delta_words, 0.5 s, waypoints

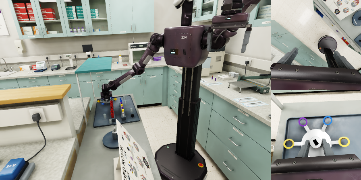R -331 642 1411, -12 82 56, 98 0 22, 37. L 351 75 601, 0 100 0, -72 0 70, 110. Base. Camera 684, -2 36 93, 100 5 0

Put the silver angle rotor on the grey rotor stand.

R right 14 up 81 near 57 ccw 14 close 13 L right 2 away 1 tipaway 0 B500500500
